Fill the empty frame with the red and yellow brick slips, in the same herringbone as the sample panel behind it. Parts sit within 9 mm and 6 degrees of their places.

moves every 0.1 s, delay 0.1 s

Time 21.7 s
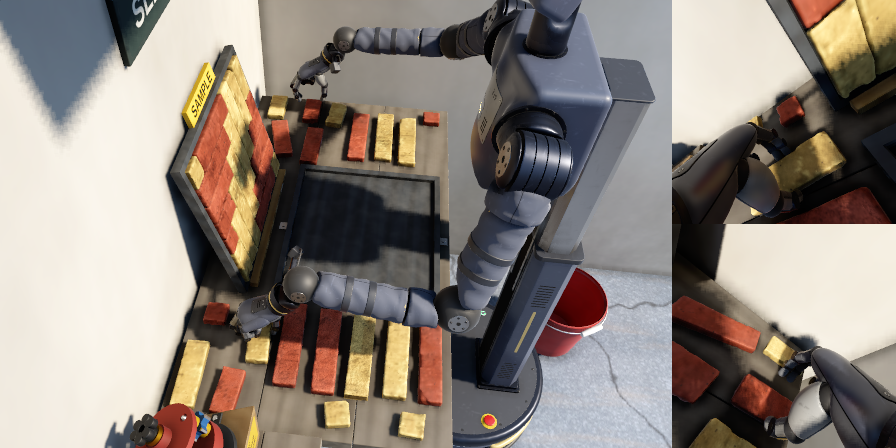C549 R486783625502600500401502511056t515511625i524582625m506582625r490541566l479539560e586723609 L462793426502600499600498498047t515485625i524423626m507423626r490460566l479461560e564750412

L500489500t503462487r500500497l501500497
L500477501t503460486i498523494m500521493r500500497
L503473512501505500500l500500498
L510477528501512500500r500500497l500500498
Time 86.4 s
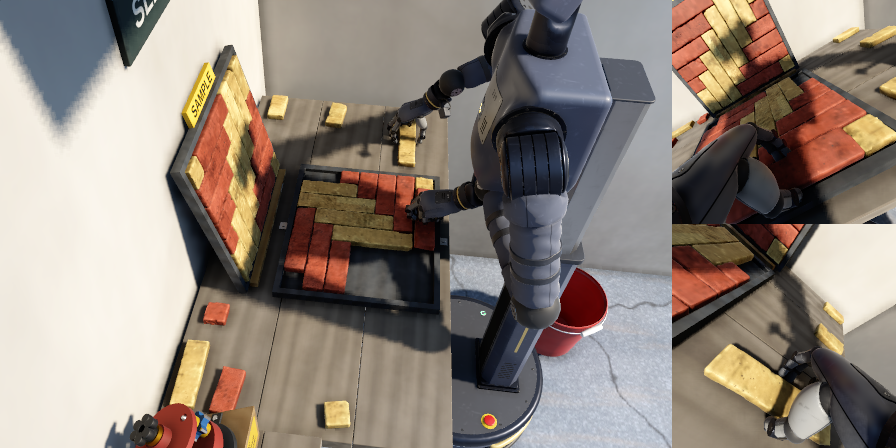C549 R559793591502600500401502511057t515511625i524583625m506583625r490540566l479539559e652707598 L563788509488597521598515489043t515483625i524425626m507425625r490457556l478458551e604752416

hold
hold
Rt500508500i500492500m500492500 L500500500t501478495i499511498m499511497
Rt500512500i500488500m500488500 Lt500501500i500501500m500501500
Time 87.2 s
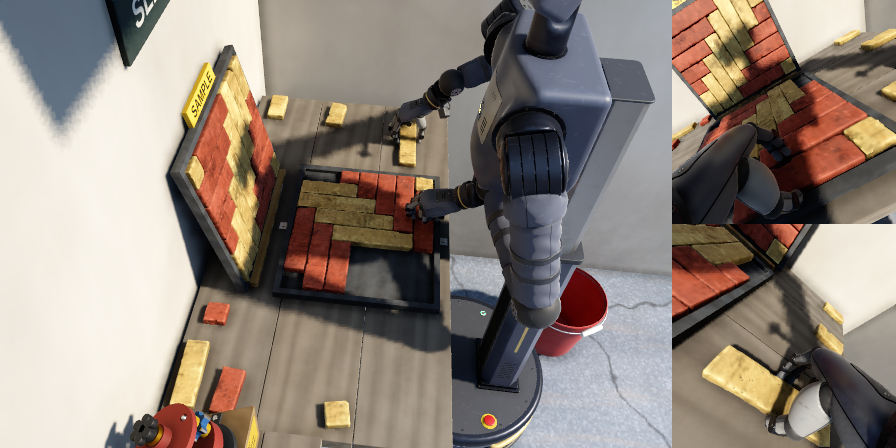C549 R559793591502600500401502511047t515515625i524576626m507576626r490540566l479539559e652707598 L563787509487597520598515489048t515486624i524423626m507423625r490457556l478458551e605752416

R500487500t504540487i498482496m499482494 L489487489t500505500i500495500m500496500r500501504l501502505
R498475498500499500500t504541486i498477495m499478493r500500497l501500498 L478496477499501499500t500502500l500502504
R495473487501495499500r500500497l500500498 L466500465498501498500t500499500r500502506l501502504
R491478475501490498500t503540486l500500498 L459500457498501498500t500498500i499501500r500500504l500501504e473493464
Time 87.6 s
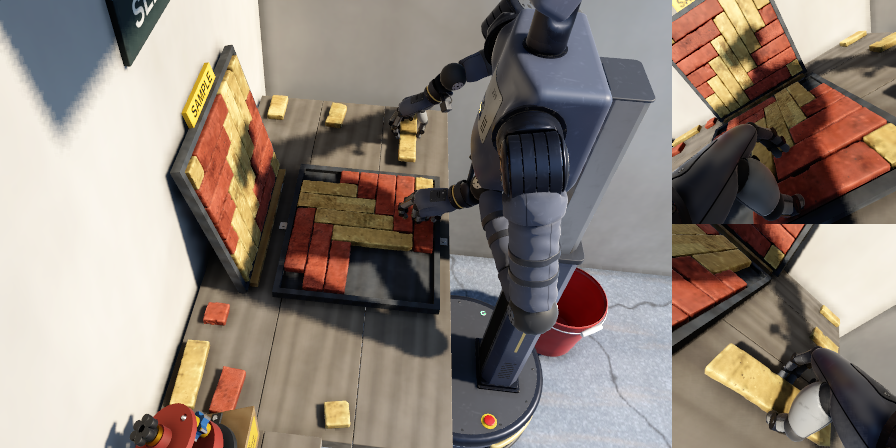C549 R559787591502600500400502509044t516518624i523577625m506577625r490540562l479539556e653704599 L557783503488597520598514488058t515491625i524417626m507418626r490458560l478460554e602751412

R487487464502486498500t503541485r500500497l500500498 L456499454498500499500l501501504e469489460
R485495457502483498500 L455499454497500499500r500500502l500500503e469484460
R486499455502482498500m500479493r500501497l500501498 L456500455497501499500r500500502e471481461
R487499454502481497500 L456500455498501498500l500500501e472477461
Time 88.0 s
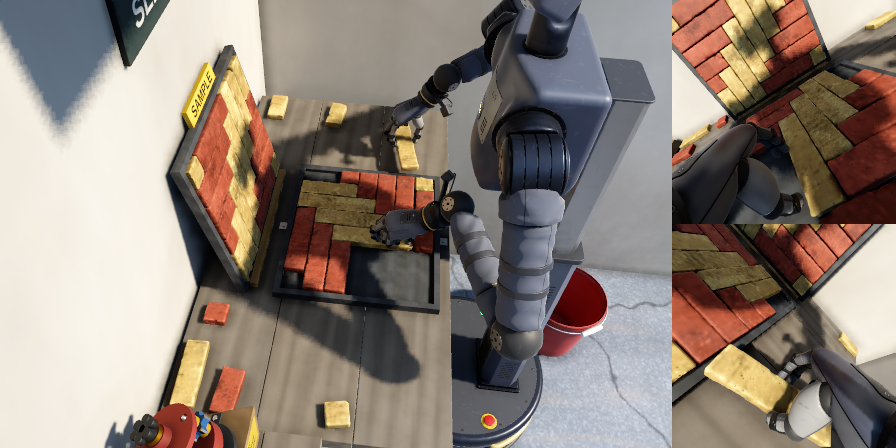C549 R553783574505600503401505488044t515518624i524576626m505576625r491540559l479539554e646705604 L538783483491598516598512487056t515489625i523418626m507418626r490459564l478461559e590747396

R488498453502481497500 L457500455498500498500r500501501e473474463
R488498453502481498500r499501498l500501499 L456500455497500499500r500501501e474471466
R489499452501482498500 L456501454497501499500
R490499452501482497500 L456500454498501499500
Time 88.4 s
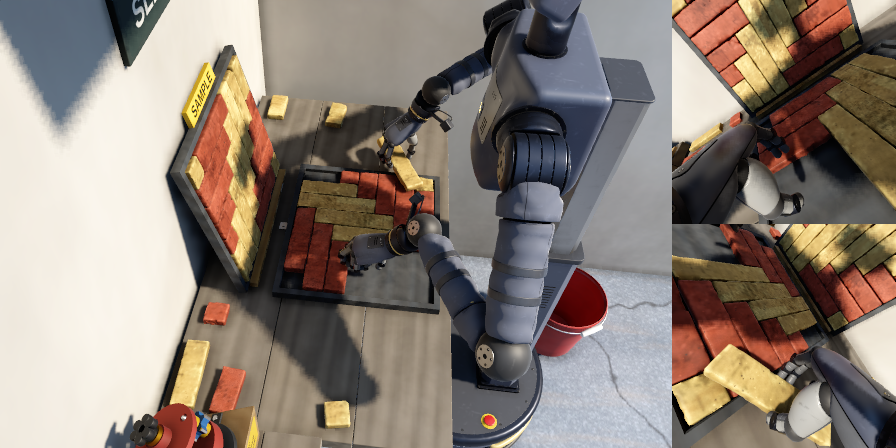C549 R548783555507599509409510461044t515518624i524576626m506576626r490541557l479541552e632715607 L519783463493599513599509486056t515489625i523418626m507418626r490460566l478461559e578736380

R491499452501481497500i498478494r500502499l500501499 L457499455498500498500
R491498453501481497500 L456499455498500498500
R491498453502482498500 L456500455497501499500
R492499452502482498500 L456500455497501499500
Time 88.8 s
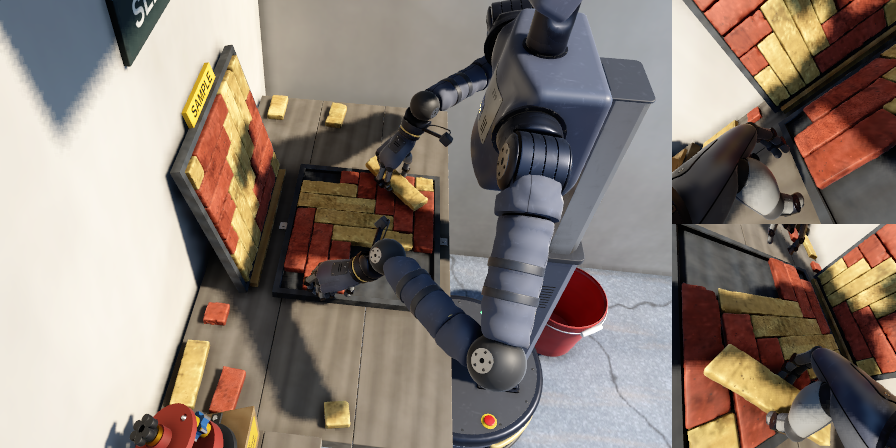C549 R545783537509599513421515440044t515518624i524576626m506576626r490543556l478542551e618731600 L503783446496599510599506485056t515489625i523418626m507418626r490460566l478461559e570722368

R494499451501482497500 L457500455498500499500
R495498452501482497500e465527465 L457500455498500499500
R495498452501482497500 L457500455498501499500
R496498452502481497500 L456500455498501498500
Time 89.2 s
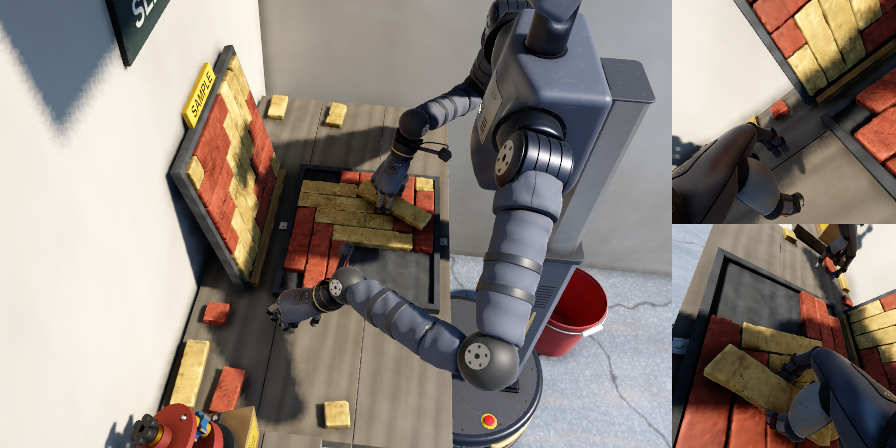C549 R542783516508598519441520422044t515518624i524576626m506576626r490543556l478542551e602744586 L484783426498600506599503483056t515489625i523418626m507418626r490460566l478461559e564713364

R497498452502481498500 L456500455497501498500
R497497452501482498500 L456500456497500499500
R498497452501482497500 L457500456497500499500
R500497453501482497500 L459499456498501499500
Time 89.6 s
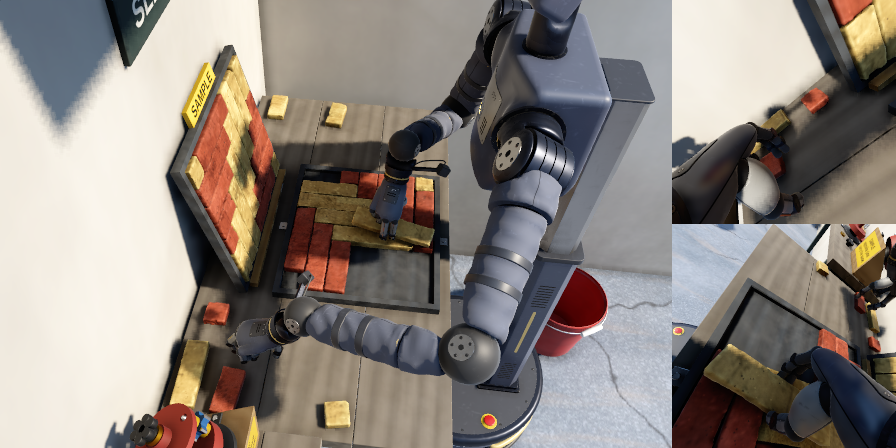C549 R541782496506597524466524409044t515518624i524576626m506576626r490543556l478542551e587751570 L465783407500600503598500482056t515489625i523418626m507418626r490460566l478461559e556709365

R500497461501485498500 L465499464498501499500
R500497471501489499500 L474500473e481499511
R501498485 L487500486
R501498496
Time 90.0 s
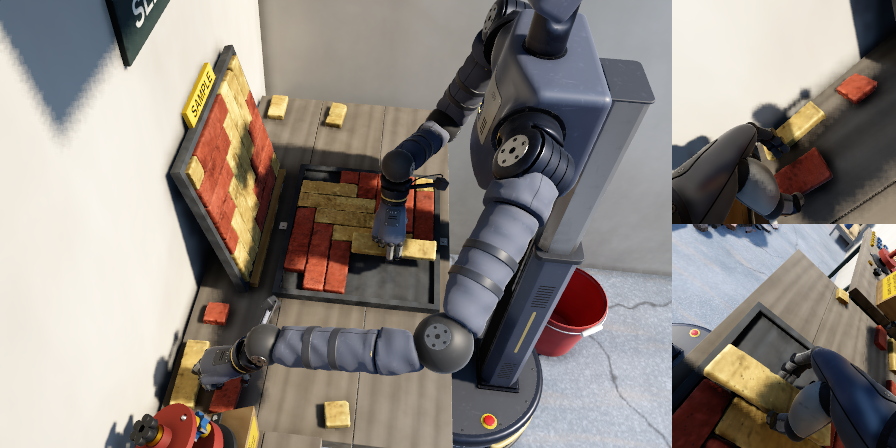C549 R540782478503596527489528405044t515518624i524576626m506576626r490543556l478542551e575751556 L449783390502600500598498481056t515489625i523418626m507418626r490460566l478461559e546709370

L501499501499500500500
L501499500
R500499500500500499500
hold
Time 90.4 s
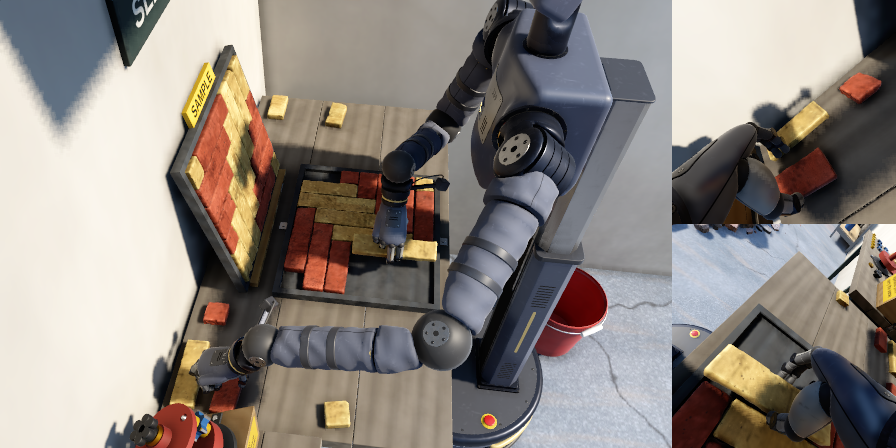C549 R541782478503596527489527404044t515518624i524576626m506576626r490543556l478542551e575751555 L449783390502600500598498481056t515489625i523418626m507418626r490460566l478461559e545708370

hold
R501504500 L501508500
R501510501 L501516501
R501510501 L501518501
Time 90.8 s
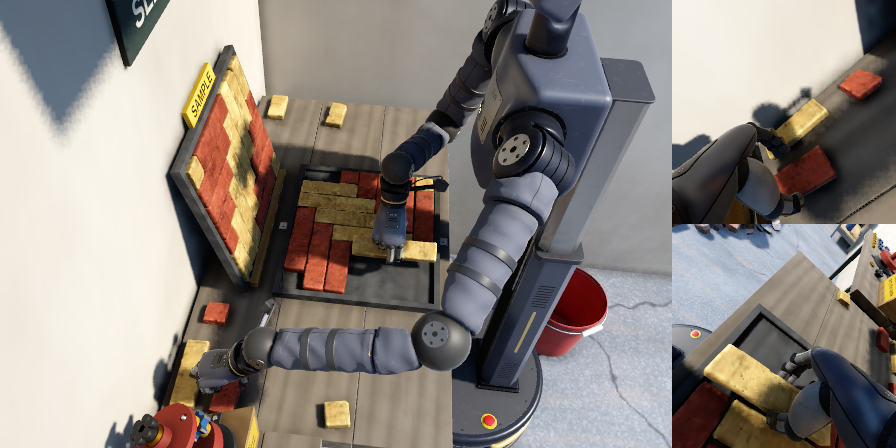C549 R541783478504596527489527404044t515518624i524576626m506576626r490543556l478542551e575751555 L449785389502600499598498481056t515489625i523418626m507418626r490460566l478461559e545709371

R499506500 L500515500
R498502499 L500512500
R497501500 L500510501
R498505500 L501507500
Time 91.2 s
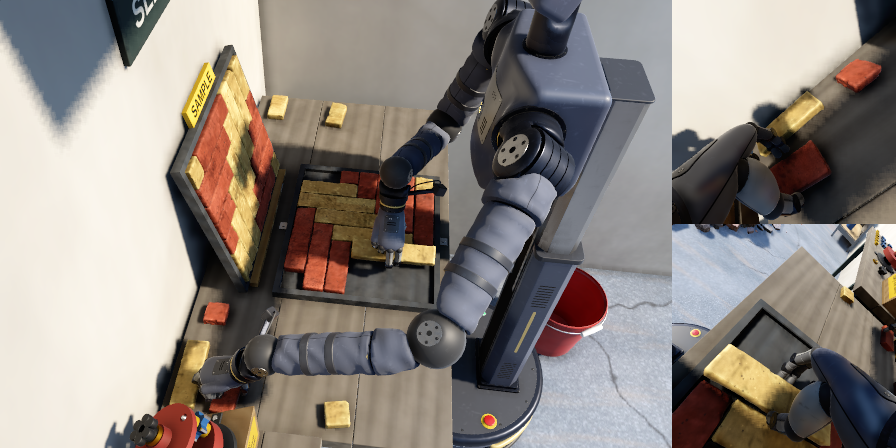C549 R540786478504596527489527404044t515518624i524576626m506576626r490543556l478542551e575751555 L449791390502600500598498481056t515489625i523418626m507418626r490460566l478461559e544712373

R500510501 L501504500
R501508502 L500502500
R501503503
hold
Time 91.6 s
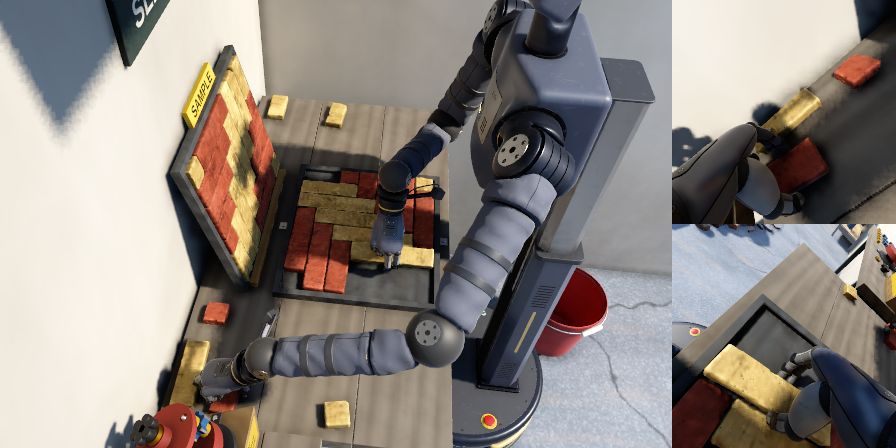C549 R540789478504596527489527404044t515518624i524576626m506576626r490543556l478542551e576751556 L449793390502600500598498481056t515489625i523418626m507418626r490460566l478461559e544713374

R500499501
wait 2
R500500501t501522495i499489498m500489497 Lt500492500i500508500m500509500
R500499501t500499500i500499500m500499500 Lt500488500i500511500m500512500
R501498501t500499500i500502500m500501500 Lt500488500i500512500m500511500
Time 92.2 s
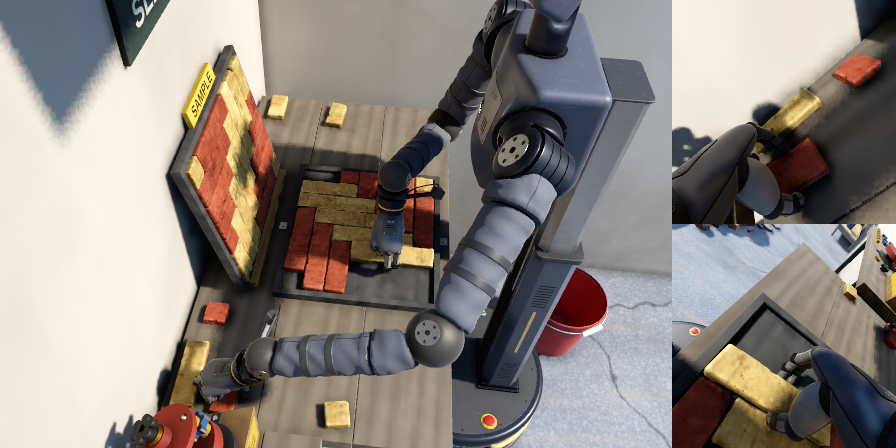C549 R540790479503596527489527404044t515518624i524576626m506576626r490543556l478542551e576751556 L449793390502600500598498481054t515488625i523419626m507419626r490460566l478461559e544713374

R501495500t500497500i500503500m500502500 Lt500494499i500502499m499502499
R500487500t500497500i500503500m500503500 Lt502477495i499508498m499508496r500500498l501499498
R499481503t500492500i500506500m500507500r500499502l500499501 L501498500t503462489i498515496m499515494r500500497
R492485515499504501500t500495500i500503500m500505500r500497503l501497503 L500487501t504460486i498519495m499519493l501499497
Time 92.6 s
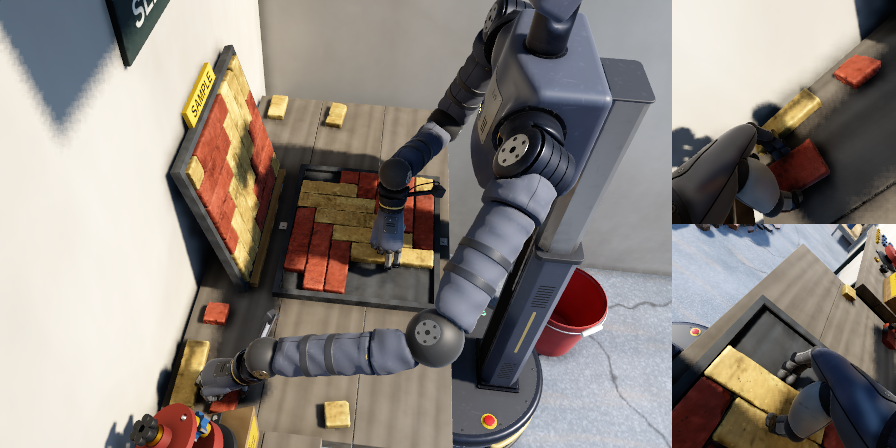C549 R540787479503596527489527404050t515515625i524580626m506579626r490543556l478542551e576751556 L449793390502600499598498481046t515484625i524424626m506424626r490460565l479461559e544713374

R485493529499509502500m500502500r500499505l500499504 L501475502t504459486i498523495m499522493r500500497
R478498545499513502500t500501500r500499503l500499503e511497530 L507472508500500501500i499523494r500500497l500500498
R473499555498516502500r500501505l500501504 L516478516500500502500t503460486l500500498
R470500558498517502500r500499505l501499505 L524488523500500502500r500500497l500500498
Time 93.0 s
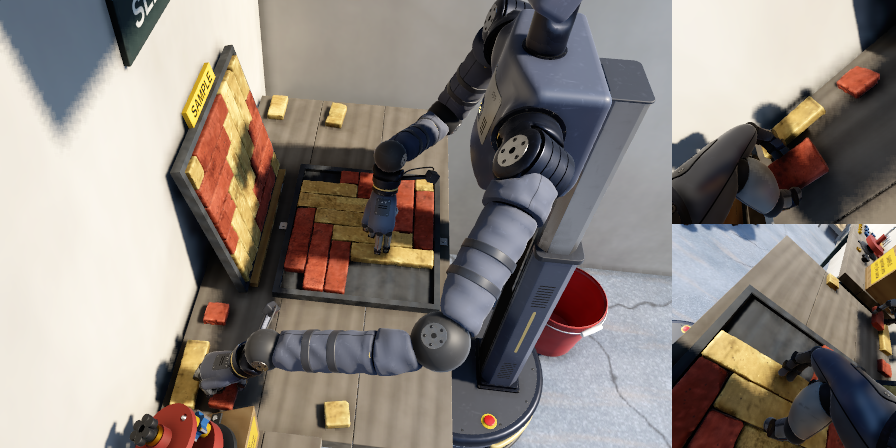C549 R535783487504597526480526406059t515510625i524583626m506584626r490541560l478540554e577750564 L449787390502600500598498481044t515482624i523424626m506424625r490460562l479460556e546710370

R470500558499517503500r500499505 L528496528501499503500
R469500558499517503500 L530500530501499503500r500499497l500499498
R470500558498517502500 L530499529501499503500
R470500558498517502500 L530499530501499502500
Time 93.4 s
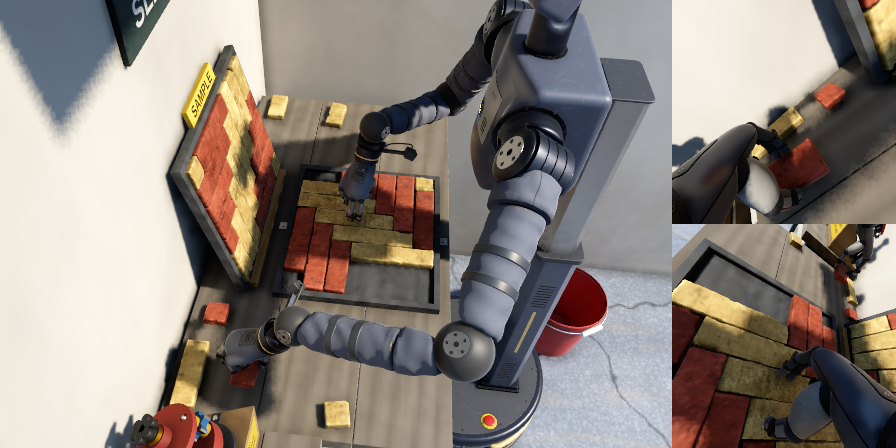C549 R521783515507598521453522414057t515511625i524583626m506583626r490540566l479539559e582746580 L461783402497600500598503482043t515483625i524424625m506424625r490460559l479460554e554708365

R470500558498517503500 L530499530501499502500r499499498l500499498
R470500558499517503500 L531500530501499503500
R470500558499517503500e505491514 L530500530501499503500
R470500558499517503500e502493511 L530500530501499503500r500498499
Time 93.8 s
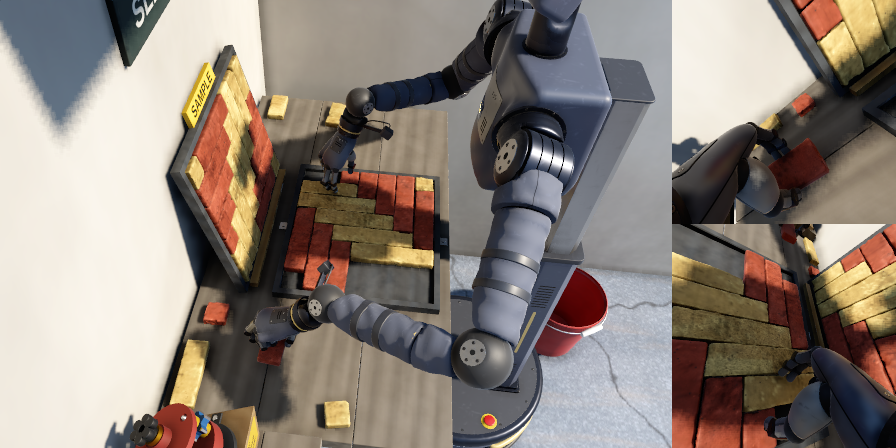C549 R509783537508598516435518426057t515511625i524583626m506583626r490540566l479539559e586740590 L472783413494600501598506484043t515483625i524424625m506424625r490459557l478459552e561710363

R470500558498517502500e499493510 L530500530500499503500
R470500558498517503500 L530500530500499503500
R470500558499517503500 L530500530e510512505
R470500558499517503500 L531500530501500502500e510513506
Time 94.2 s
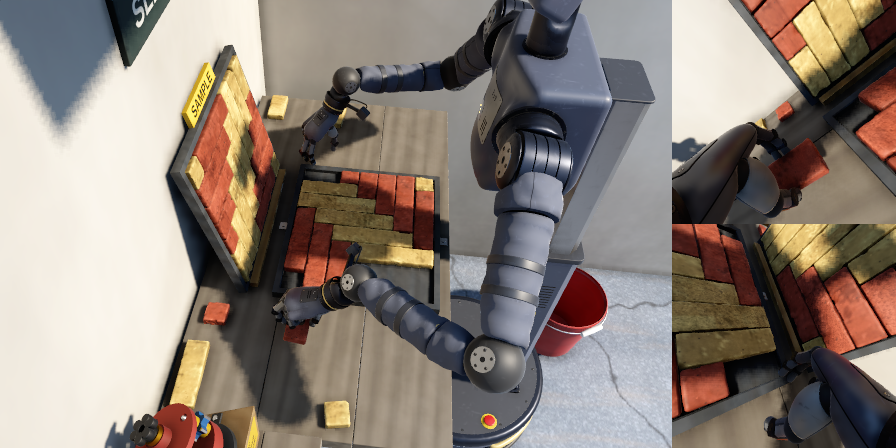C549 R494783565508599511416513448057t515511625i524583626m506583626r490540566l479539559e585737595 L487783428488599501598512486043t515483625i524424625m506424625r490457556l478458551e567715364

R470499557499517503500 L530500530501499503500e511517509
R471500557499517503500 L530500530500499503500
R470499557498517503500 L530499530500499503500
R470500557498517503500 L531499530500499503500
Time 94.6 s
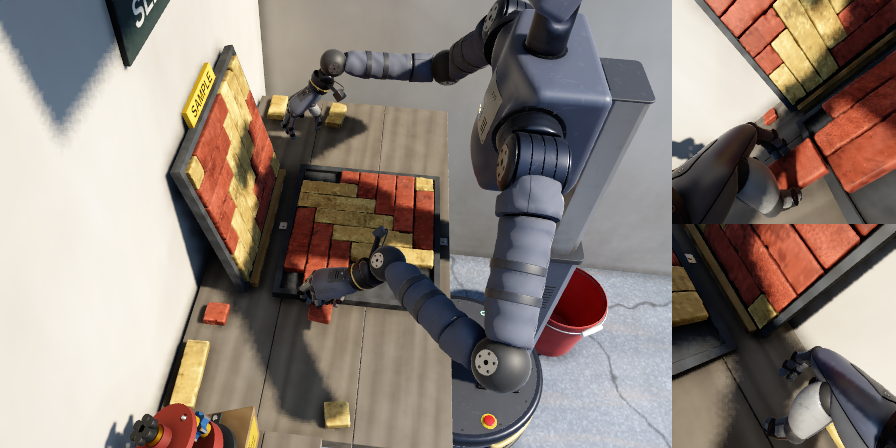C549 R483783586507600507406509468057t515511625i524583626m506583626r490540566l479539559e579734596 L498783439485599502598515487043t515483625i524424625m506424625r490457556l478458551e572723368

R470500557499517502500 L531498530501499503500
R470500558499517502500 L531498529501500503500
R471499556499517503500 L529498528500500502500
R475500546500514503500 L524498524500499502500e511516517
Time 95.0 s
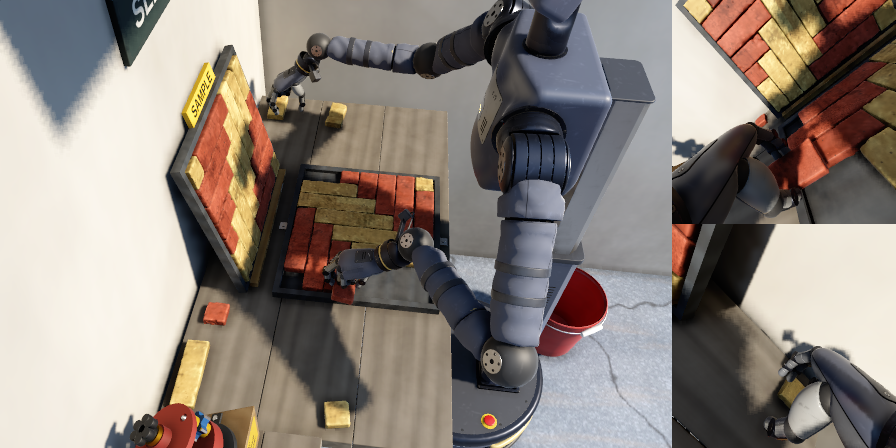C549 R468783614505600501400505496057t515511625i524583626m506583626r490540566l479539559e566728596 L512782454479598503597521488043t515483625i524424625m506424625r490457556l478458551e579732375

R481500534500510502500 L518499518
R490500517501506501500 L510499510
R497499505501502500500
L501499500
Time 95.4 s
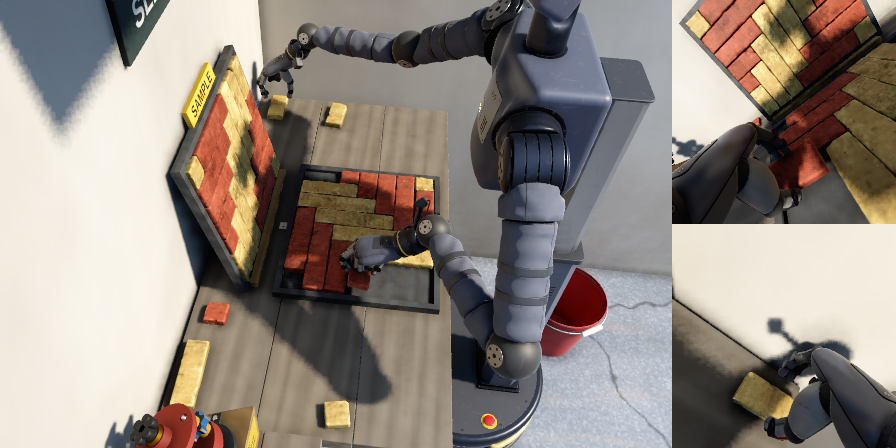C549 R460783629502600499401502511057t515511625i524583626m506583626r490540566l479539559e553720594 L520782462478597502597523489043t515483625i524424625m506424625r490457556l478458551e583737381

hold
hold
hold
L500505500
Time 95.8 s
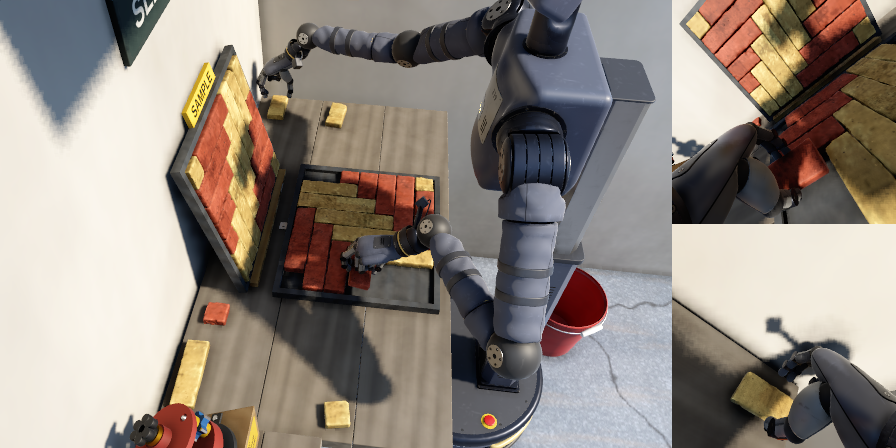C549 R460783630502600500401502512057t515511625i524583626m506583626r490540566l479539559e552720594 L520781462478597502597523489043t515483625i524424625m506424625r490457556l478458551e583737381

L500510499
L500510499
L500507500
L500503502
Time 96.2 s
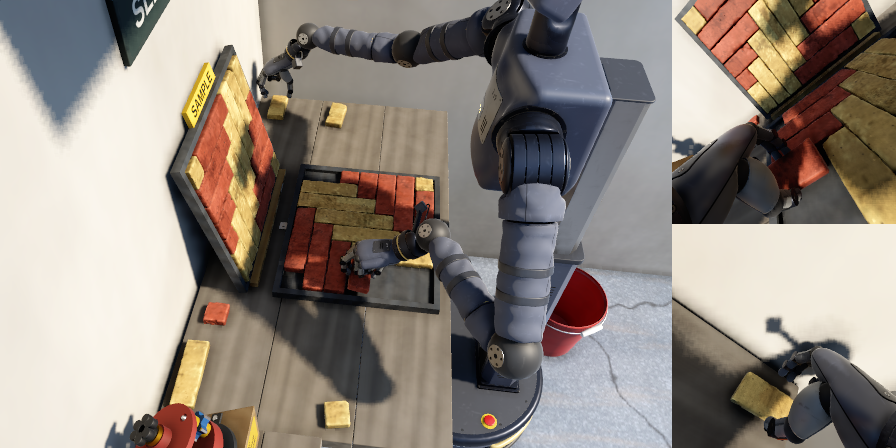C549 R460783629502600500401502512057t515511625i524583626m506583626r490540566l479539559e552720594 L520785462478597502597523489043t515483625i524424625m506424625r490457556l478458551e584738382

R500500500 L501502503
L501506502500500501500
L500511501
L498509500
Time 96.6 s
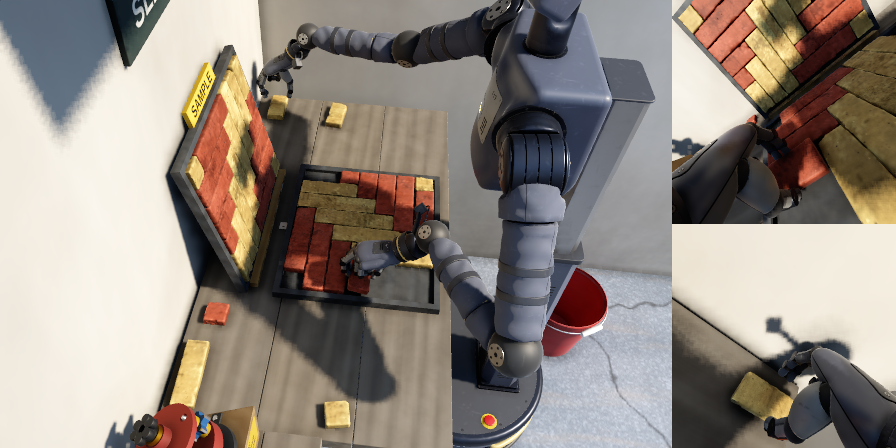C549 R460783630502600500401502512057t515511625i524583626m506583626r490540566l479539559e552720594 L520787462477597502597523489043t515483625i524424625m506424625r490457556l478458551e585739383

L497504500
hold
hold
Lt503467491i498516497m500516496
L499499500t501489498i499506499m500506499
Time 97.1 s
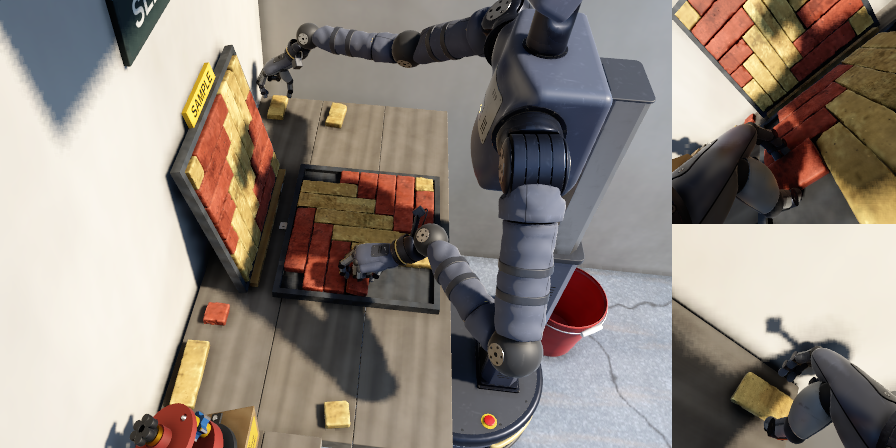C549 R460783629502600500401502512057t515511625i524583626m506583626r490540566l479539559e552720594 L520789463477597502597523489043t515483625i524425625m506425625r490457556l478458551e585739383

L499498500t500501500i500499500m500499500
L499495500t500502500i500498500m499498500
L500488500t500502500i500497500m500497500
L499482499t500503500i500496500m500496500
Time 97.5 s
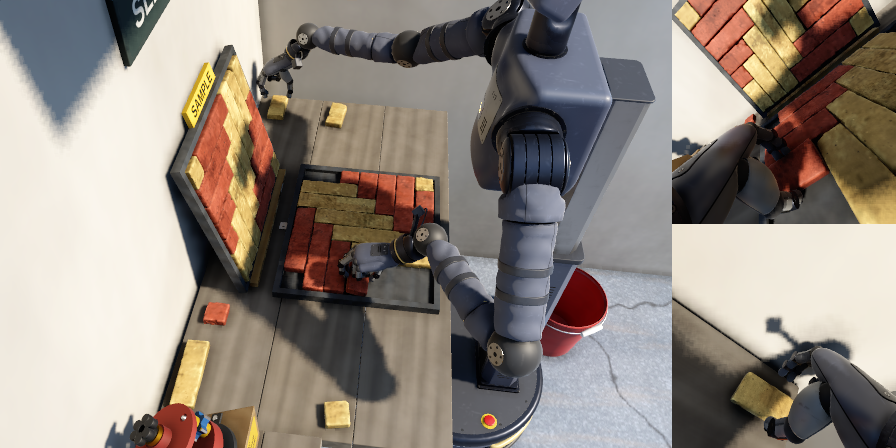C549 R460783629502600500401502512057t515511625i524583626m506583626r490540566l479539559e552720594 L519789463477597502597523489048t515486625i524423625m506423626r490457556l478458551e584739383

L488485491t500506500i500494500m500495500r500502504l500502504
L474492482t500504500i500497500l500501503e482488486
L460498473500500499500t500501500i500498500r500502507l501502506
L451500467r500500504
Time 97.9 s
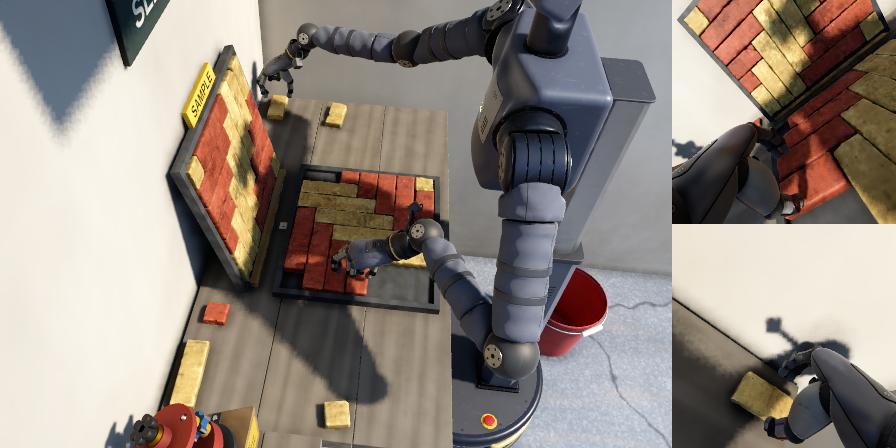C549 R460783630502600500401502512057t515511625i524583626m506583626r490540566l479539559e552720594 L514783459477597502597523489057t515490625i524418625m506418626r490458559l478460554e580736380

L449500464r500500502l500500503
L449499464500499499500t500499500r500500502l500500502
L449499464r500500502l500500502e477480488
L449499464
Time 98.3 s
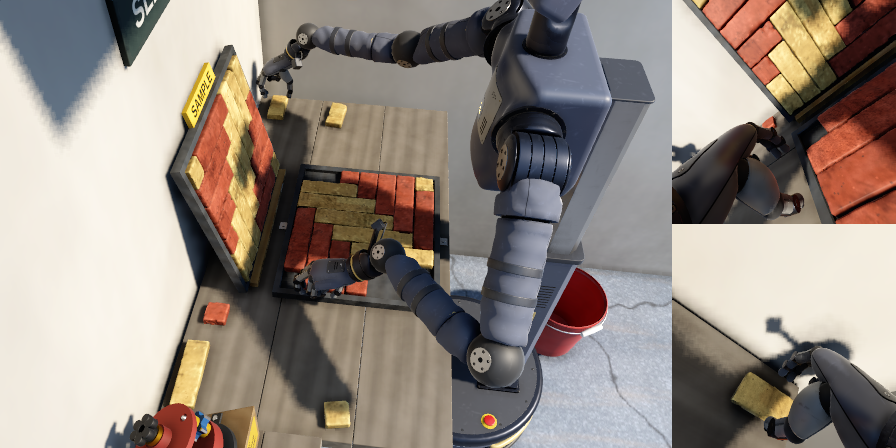C549 R460783629502600500401502512057t515511625i524583626m506583626r490540566l479539559e552720594 L495783446478598502597522489057t515490625i524418625m506418626r490459562l478460557e571728373

L448500464r500500502
L448500465
L449499465500500500500r500501501
L449499465500499499500r500501501
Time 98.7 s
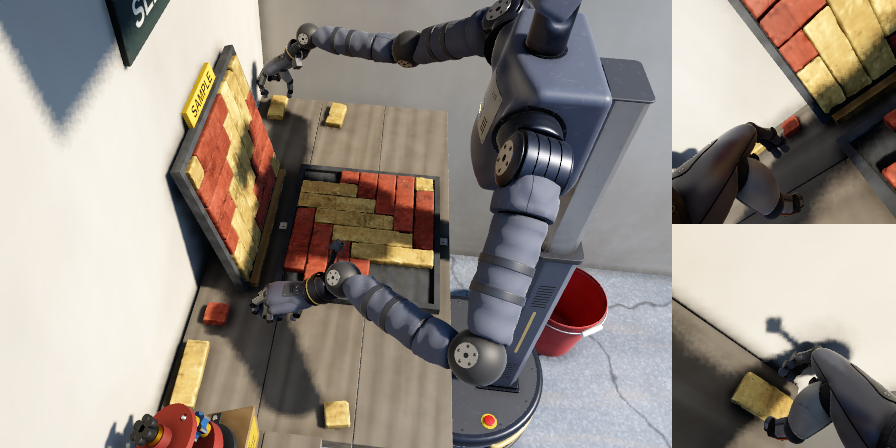C549 R460783629502600500401502512057t515511625i524583626m506583626r490540566l479539559e552720594 L473783431479598502597521490057t515489625i524418625m506418626r490459565l478461559e561721371

L449499464
L449500465
L449500465
L451500466
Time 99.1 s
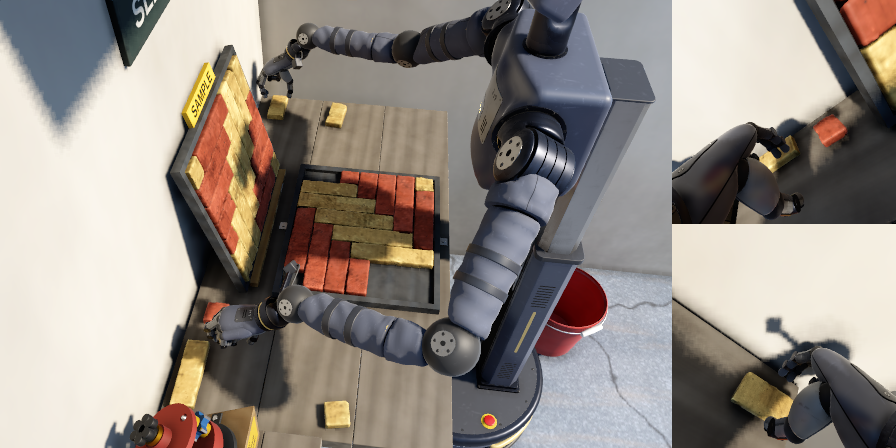C549 R460783629502600500401502512057t515511625i524583626m506583626r490540566l479539559e552720594 L448783413480598502598520491057t515489625i524418625m506417626r490460566l478461559e549717373

L459500471500499499500
L469500478
L483500488
L495500496499500501500
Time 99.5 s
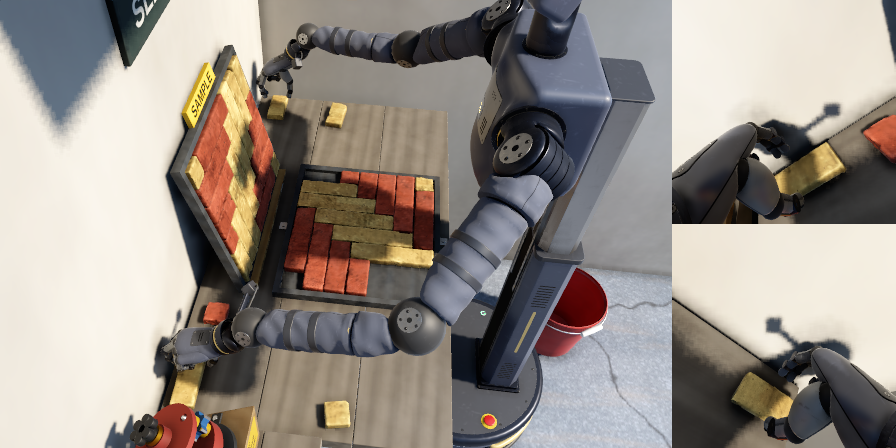C549 R460783629502600500401502512057t515511625i524583626m506583626r490540566l479539559e552720594 L430783401481598502598519491057t515489625i524418625m506417626r490460566l478461559e536713380

Lm500499500
hold
Lm501499499
hold
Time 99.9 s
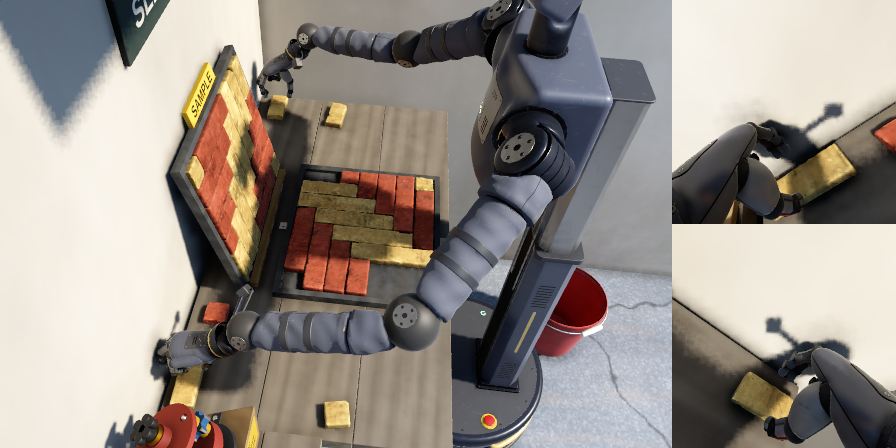C549 R460783629502600500401502512057t515511625i524583626m506583626r490540566l479539559e552720594 L429783400480598502598520491056t515489625i524418625m506418626r490460566l478461559e535713381

L501500501
R500499500e503506502 L500499501e499499496
Re504511503 Le499502494
Re504514504 L500500500e501507494
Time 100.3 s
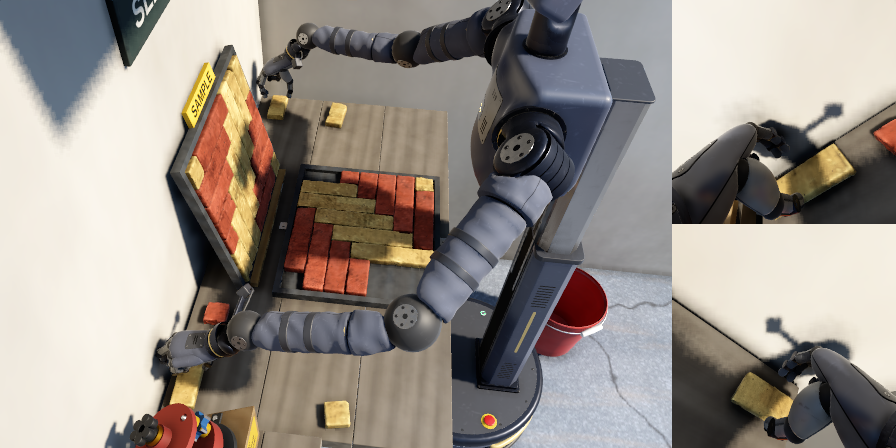C549 R460782629502600500401502512057t515511625i524583626m506583626r490540566l479539559e553720594 L429783400480598502598520491056t515489625i524418625m507418625r490460566l478461559e535712380

R499500500e503512504 Le501507495
R499501500e502507503 Lm500499501
Re501502501
hold
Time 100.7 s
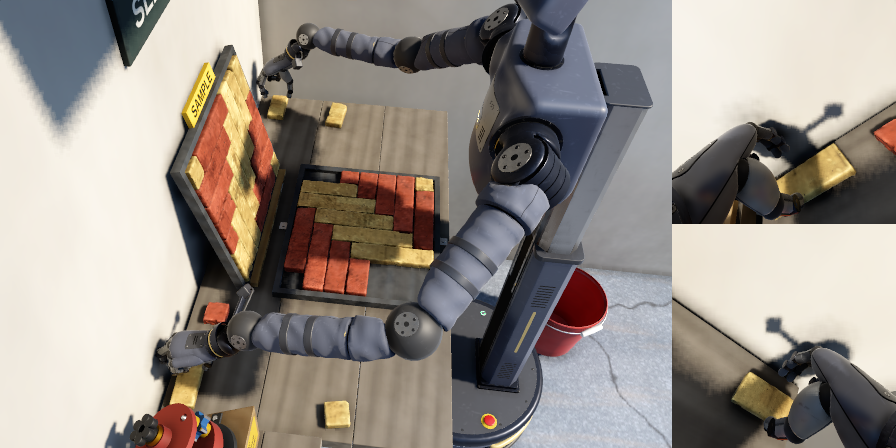C549 R460783629502600500401502512057t515511625i524583626m506583626r490540566l479539559e554725596 L429783400480598502598520491056t515489625i524418625m507418625r490460566l478461559e536715378

Lm499499500
hold
hold
L500517500500500499500
L500532500
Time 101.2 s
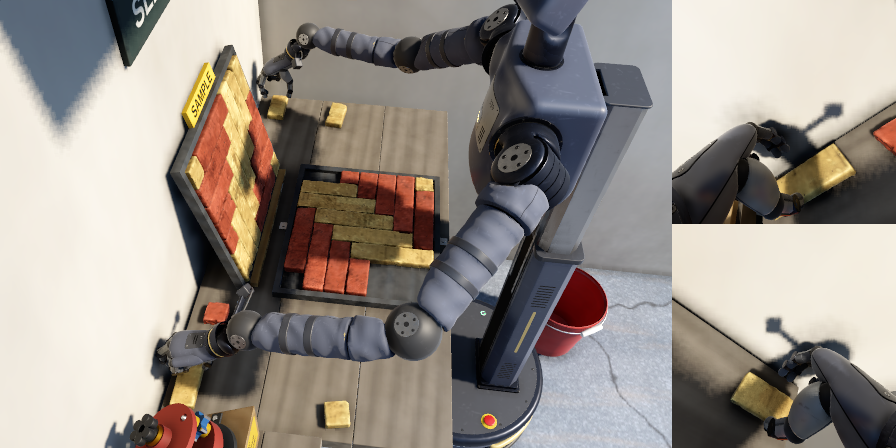C549 R460783630502600500401502512057t515511625i524583626m506583626r490540566l479539559e554725596 L429783400480598502598520491057t515489625i524418625m506417626r490460566l478461559e536715378

L500530500
L500515499m500501500
L501505500500500499500
L502502500500500497500
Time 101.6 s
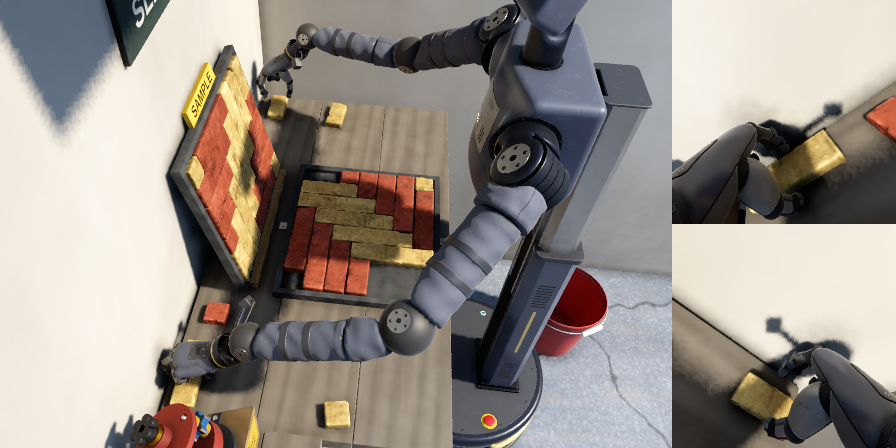C549 R459783629502600500401502512057t515511625i524583626m506583626r490540566l479539559e554725596 L429793400481598502598520491057t515489625i524418625m506417626r490460566l478461559e534719382

L504501500500500494500
L505501499499500491500
L505501499498500487500
L505501500498500485500i500502500m501502500
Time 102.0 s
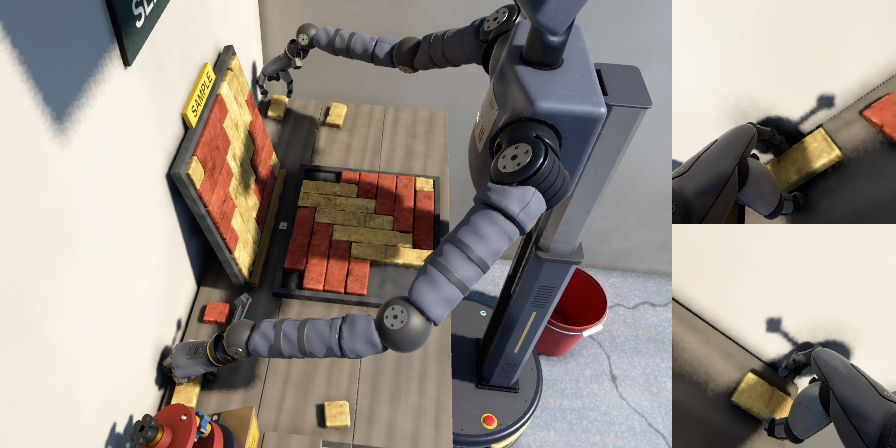C549 R460783630502600500401502512057t515511625i524583626m506583626r490540566l479539559e554725596 L431793399491600501599509491058t515489625i524416625m506416626r490460566l478461559e532718383

L503500500499500490500i500503500m501503499
L502501500500500496500
Li499503500
Li499503500m500502500
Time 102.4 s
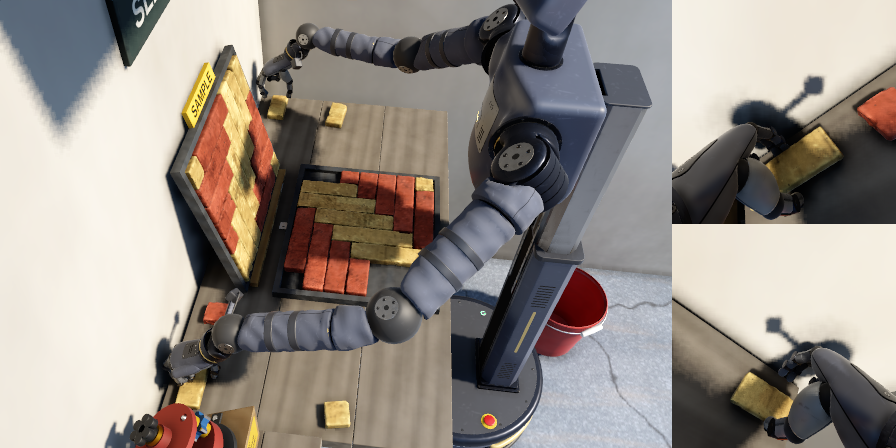C549 R459783630502600500401502512057t515511625i524583626m506583626r490540566l479539559e554725596 L432793400503600500600497491057t515489625i524417625m507417625r490460566l478461559e529716386

Lm500502500
Li500502500
hold
Li501500500m500499500
Li500499500
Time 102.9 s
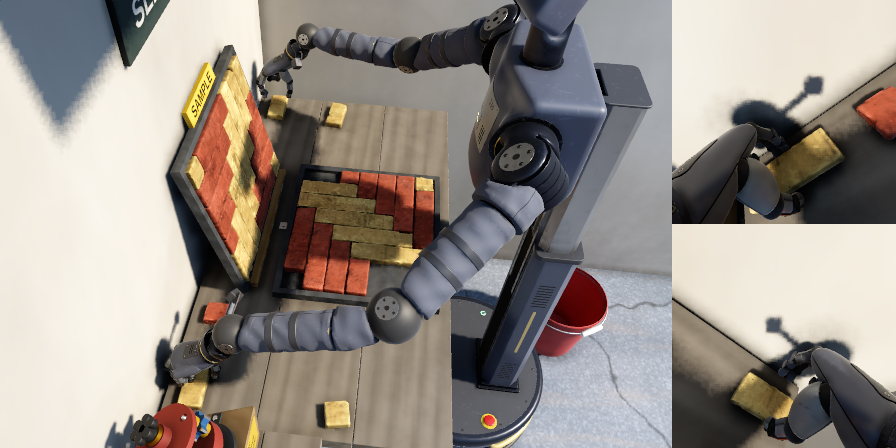C549 R460783629502600500401502512057t515511625i524583626m506583626r490540566l479539559e554725596 L432794400503600500600497491055t515489625i524419625m507419625r490460566l478461559e529716386

Lt500494500i500507500m500506501
Lt500489500i500512500m500511501
Lt500488500i500508500m500512500
Lt500497499i500501499m499501499
Lt502479496i499506498m499506497r500499498l501500499
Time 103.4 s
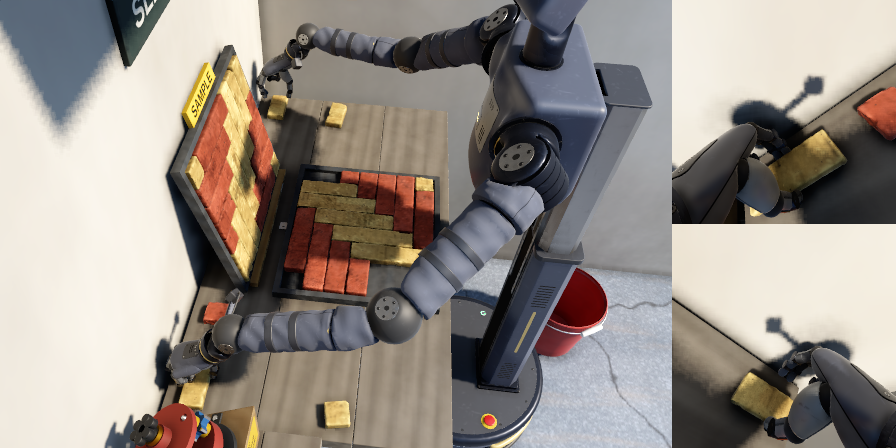C549 R460783629502600500401502512057t515511625i524583626m506583626r490540566l479539559e554725596 L432793399502600500600498491046t515485625i524424626m507424626r490460566l478461559e529716386

Lt503464490i498514497m499513495r500500497l501500497
L499494500t504460487i498519496m499518494
L499482500t504459486i498522495m499521493r500500497
L505473503500502500500i498523495m499522493r500500497l500500498
